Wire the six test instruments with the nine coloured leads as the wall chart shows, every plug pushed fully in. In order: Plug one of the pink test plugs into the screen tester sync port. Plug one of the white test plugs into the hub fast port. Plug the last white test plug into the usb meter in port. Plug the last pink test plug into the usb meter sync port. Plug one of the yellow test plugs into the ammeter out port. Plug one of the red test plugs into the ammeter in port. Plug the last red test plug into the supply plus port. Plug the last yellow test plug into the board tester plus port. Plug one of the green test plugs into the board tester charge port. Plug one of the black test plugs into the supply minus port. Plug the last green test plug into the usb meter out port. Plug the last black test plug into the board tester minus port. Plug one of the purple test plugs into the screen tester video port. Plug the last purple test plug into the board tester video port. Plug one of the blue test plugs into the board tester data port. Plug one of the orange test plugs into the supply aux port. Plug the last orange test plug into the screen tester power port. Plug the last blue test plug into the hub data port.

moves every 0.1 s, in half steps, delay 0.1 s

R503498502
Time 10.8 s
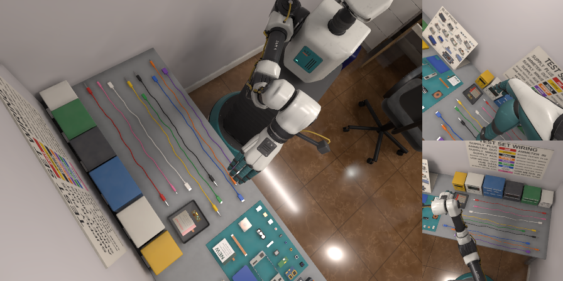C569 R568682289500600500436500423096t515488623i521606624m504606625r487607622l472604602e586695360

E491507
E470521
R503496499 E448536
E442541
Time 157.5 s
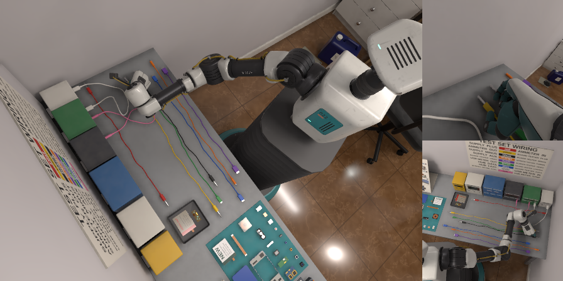C569 R466780398461591516538500592014t518526606i517568608m506544574r490540566l478539559e550728394

R503520499
R503514499
R503506499
hold
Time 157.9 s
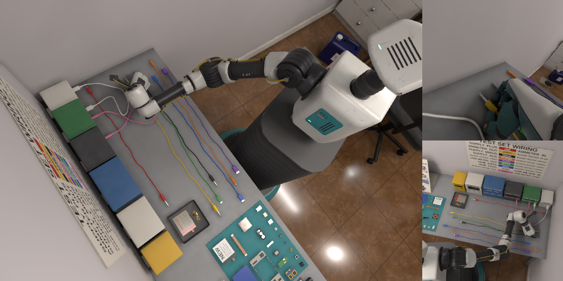C569 R465784398461591516538500592014t518526606i517568608m506544574r490540566l478539559e550729391

hold
Rt500505500i501495500
hold
Ri501495500
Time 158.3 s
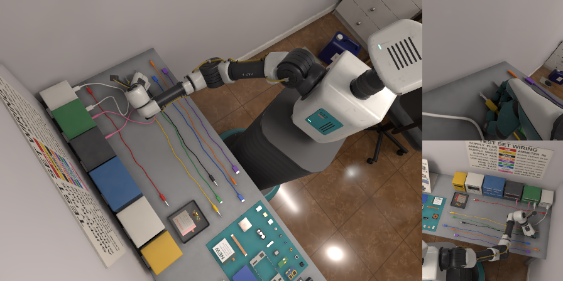C569 R465784398461591516538500592011t518528606i518565608m506544574r490540566l478539559e551730391

Ri500495500
Ri500495500
Rt499502500i500495500
Rt500501499i501497499
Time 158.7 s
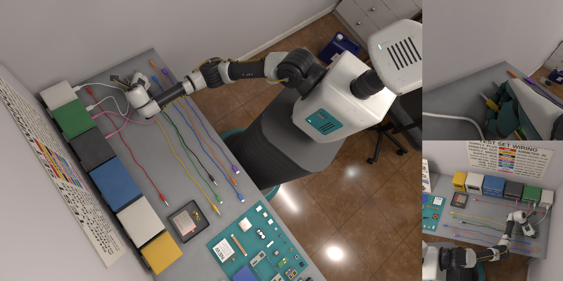C569 R465784398461591516538500592006t518531607i518560608m506544574r490540566l478539559e551730391

Rt501509496i502492495m500500497r500500497l501500498
Rt502515492i503487491
Rt501512494i502490494m500500497r500500497l501500497
Rt501507498i501492497m500500497r500500497
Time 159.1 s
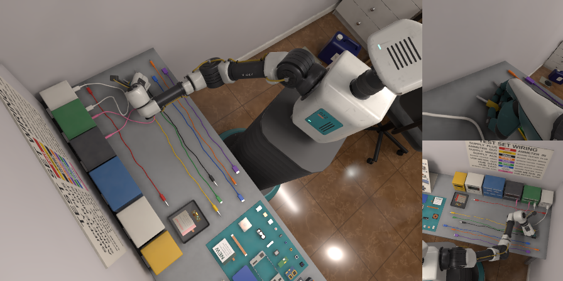C569 R465785398461591516538500592001t518534604i520558607m507544571r490540564l479539558e551730391

Rt501505499i500493497m500500497r500500497l501500497
Rm500500497r500500497
Ri500492496m500500497r500500497l500500498
Rm500500497r500501497l500500498
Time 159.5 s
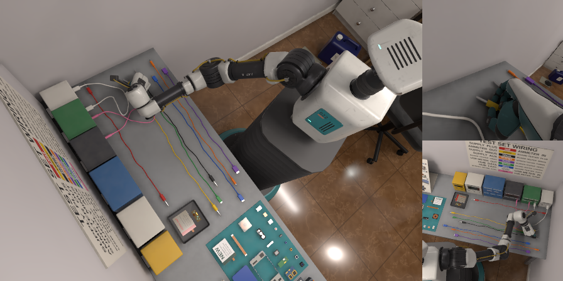C569 R465784398461591516538500592001t518534605i519558607m507544568r490540560l479539554e551730391

hold
Rm500500497r500501498l500501498
R505480498500498500500r500501498
R511446491500496500500m500501498
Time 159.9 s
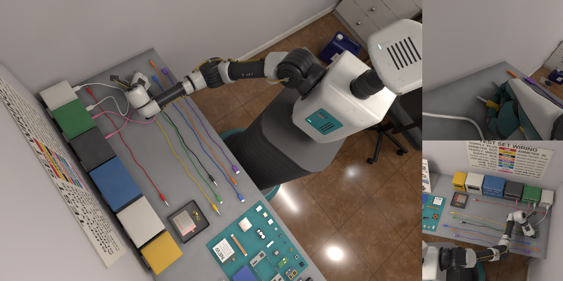C569 R466784398461591516538500592001t518534605i518558607m507544564r490541557l479540552e551730391

R524420479501488503500r499501499l500501499
R541412461501480503500t502507497i502491495r499502499
R558430442500472500500t502509496i502490494l500501500
R572456425499466497500t502510495i503488493l500501500
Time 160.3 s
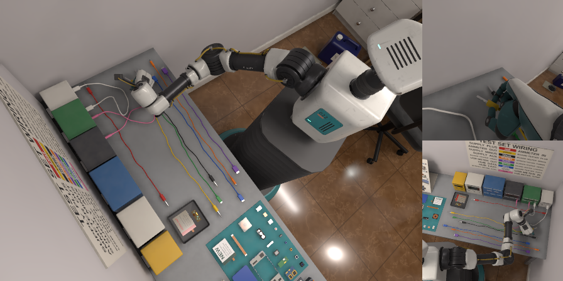C569 R471771393459590513529500596002t518534605i518558608m507545563r490542556l478541551e551724403

R576480414499462497500t502512494i503487492
R573490411501462498500t502514493i501485491
R564494406500462500500t503515492i499484489
R552494397500462500500i503484490
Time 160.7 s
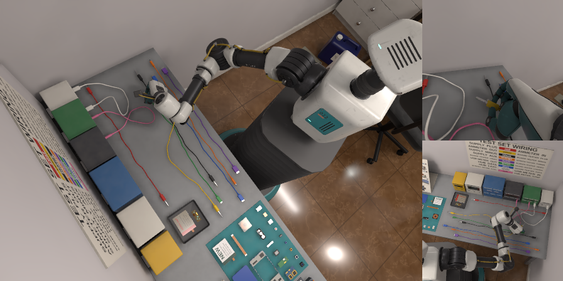C569 R485767376458591502504500600001t517535605i518557607m507545563r490543556l478542551e557724409

R536494390500462500500
R520494386500466500500
R505496386500468500500
R493498384500470500500
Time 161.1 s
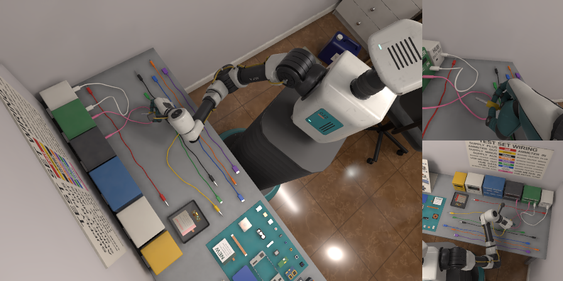C569 R491766354459591491479500598001t517535605i520557607m507545563r490543556l478542551e568742393

R486498387499472502500
R482498390499474502500
R485498402499478502500
R489496422499482502500
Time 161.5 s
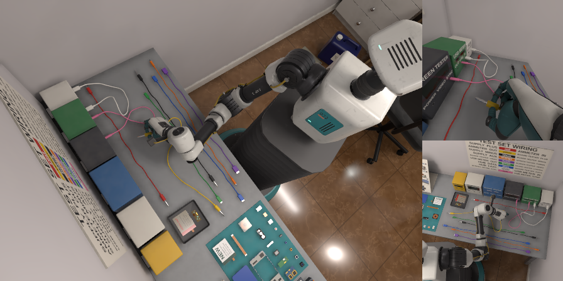C569 R488766332462591484461500592001t517535605i520557607m507545563r490543556l478542551e573749369

R493496451497488501500
R499496478t504511495i502488492m500500499
Rt503506498i501492495m500501499r500501499l500500499
R504496501500500500500t503505498i502493496
